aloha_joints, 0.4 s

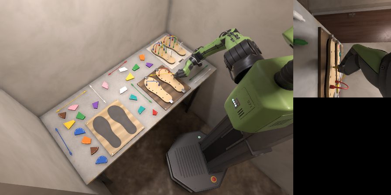R joints -48 48 57 69 -25, 162 -486 65, 80 -15 -59, 32 92 20, 0, tips 15 37 125, 17 52 126, 6 44 66, -10 41 59. Torso joints 844. Base. Camera 517 223 1105, -10 -48 -87, -98 19 1
[-0.839, 0.845, 0.991, 1.199, -0.431, 0.00, 0.015, 0.037, 0.125, 0.017, 0.052, 0.126, 0.006, 0.044, 0.066, -0.010, 0.041, 0.059, 0.844, 0.000, 0.000, 0.000]

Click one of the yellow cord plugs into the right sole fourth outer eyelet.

[-0.828, 0.831, 0.988, 1.178, -0.418, 0.00, 0.016, 0.046, 0.122, 0.018, 0.043, 0.123, 0.006, 0.044, 0.067, -0.010, 0.041, 0.059, 0.844, 0.000, 0.000, 0.000]
